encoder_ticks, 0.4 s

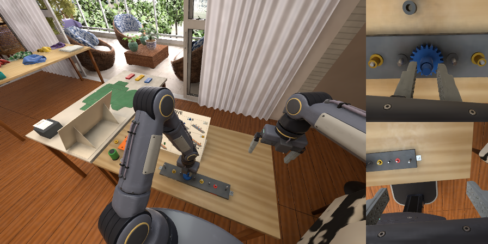R joints -14 13 5 97 -21 78 25, 412 -170 1159, 0 0 -100, 0 -100 0, 110. L joints -15 50 -8 118 -42 21 44, 383 124 844, 0 0 -100, -10 -99 0, 28. Torso joints 581. Base. Camera 49 28 1598, 66 25 -71, 35 -94 0
1890,2194,2107,3150,1815,2935,2329,110,1872,2619,1960,3388,1576,2287,2553,28,581,0,0,2048

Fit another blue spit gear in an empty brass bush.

1889,2194,2107,3150,1815,2936,2329,110,1849,2453,2011,3478,1621,2383,2541,28,581,0,0,2048
